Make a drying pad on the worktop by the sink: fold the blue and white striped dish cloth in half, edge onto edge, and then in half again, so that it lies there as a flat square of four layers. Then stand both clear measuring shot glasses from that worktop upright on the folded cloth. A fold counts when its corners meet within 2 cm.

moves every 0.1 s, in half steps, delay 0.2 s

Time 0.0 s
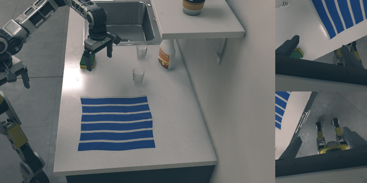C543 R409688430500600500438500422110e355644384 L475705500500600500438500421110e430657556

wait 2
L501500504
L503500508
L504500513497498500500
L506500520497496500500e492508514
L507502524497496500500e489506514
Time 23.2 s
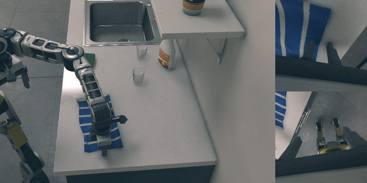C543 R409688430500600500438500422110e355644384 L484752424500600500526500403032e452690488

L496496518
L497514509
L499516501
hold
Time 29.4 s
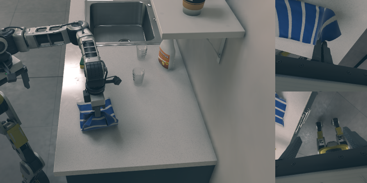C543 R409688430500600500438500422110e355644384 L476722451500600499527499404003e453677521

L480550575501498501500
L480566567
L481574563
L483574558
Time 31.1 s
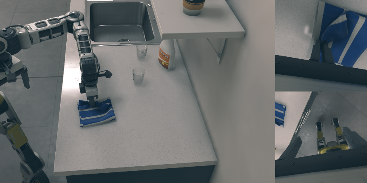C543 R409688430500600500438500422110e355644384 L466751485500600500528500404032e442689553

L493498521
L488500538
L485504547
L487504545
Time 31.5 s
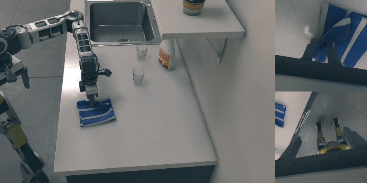C543 R409688430500600500438500422110e355644384 L464750489500600500528500404031e440689556

L492508528
L499510510
hold
L500498500
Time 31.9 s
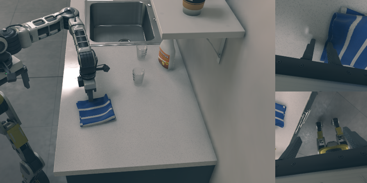C543 R409688430500600500438500422110e355644384 L462752495500600500528500404031e435689562

L503470500
L508440494
L535442475
L564464456e541484446
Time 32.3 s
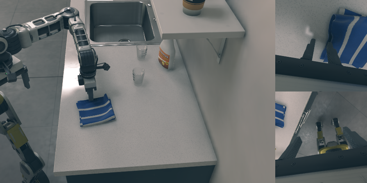C543 R409688430500600500438500422110e355644384 L463745495500600500528500404031e435689561

L583484446e548482433
L584494445e547488426
L570498451e537492433
L552498464e523496453
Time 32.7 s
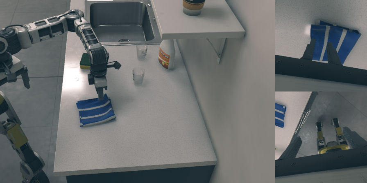C543 R409688430500600500438500422110e355644384 L479740485499600500528500404031e445686548

L529500481e512496473
hold
hold
hold
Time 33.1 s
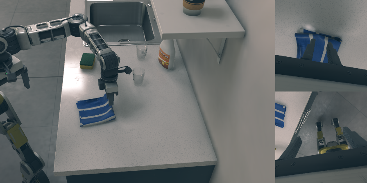C543 R409688430500600500438500422110e355644384 L486740480499600500528500404031e449685541

L499504504499500499540
L497510509500500500540
L496514510500500500540
L497518509500500500540
L497528506
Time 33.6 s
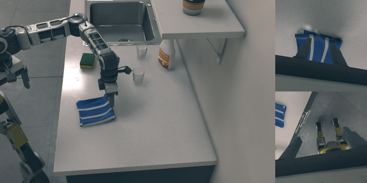C543 R409688430500600500438500422110e355644384 L486741481500600500528500404071e448685542

L500540503
L500542500
L500536500
L500520500
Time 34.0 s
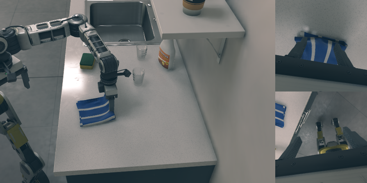C543 R409688430500600500438500422110e355644384 L486748482500600500528500404075e448688543

hold
hold
hold
hold
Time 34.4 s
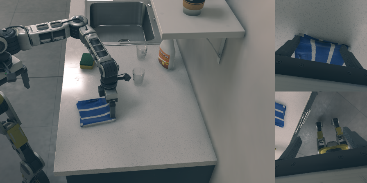C543 R409688430500600500438500422110e355644384 L486752482500600500528500404106e448688543

L501472504
L506442508500504500500
L519432527500518500500
L532436545500532500500
L542442557500542500500
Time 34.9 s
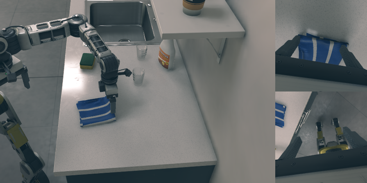C543 R409688430500600500438500422110e355644384 L488742484500600500523500403106e447686544

L548446563500546500500
L549454567501548499500
L551462571501550499500e496488507
L554472574500552500500e500486500
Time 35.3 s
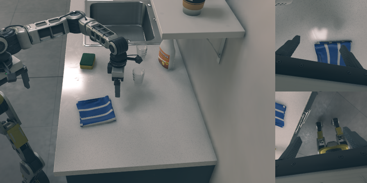C543 R409688430500600500438500422110e355644384 L497730498500600500489500401106e445684547

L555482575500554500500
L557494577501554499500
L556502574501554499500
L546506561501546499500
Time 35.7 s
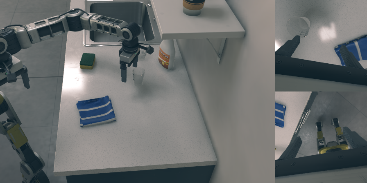C543 R409688430500600500438500422110e355644384 L509726515500600499452499412106e446683547

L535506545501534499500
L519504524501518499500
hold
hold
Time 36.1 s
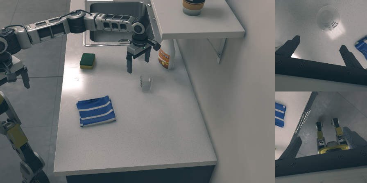C543 R409688430500600500438500422110e355644384 L517727525500600499431499427106e448682543

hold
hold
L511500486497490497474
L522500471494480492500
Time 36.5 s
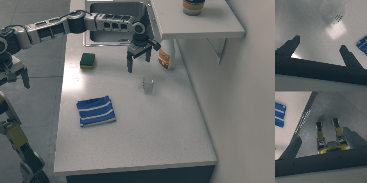C543 R409688430500600500438500422110e355644384 L517727525500600500431500427106e448682543

L526500461493474490500
L528500460491472489500
L530502457491470486500
L530506460493470487500
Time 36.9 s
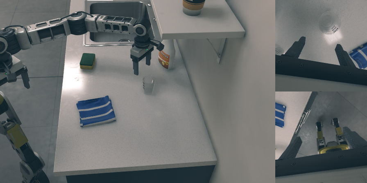C543 R409688430500600500438500422110e355644384 L522727518507600495445500416080e449683539

L526528470496480490500e505504486
L519552480497490494500
L514564488
L513566493499498499500
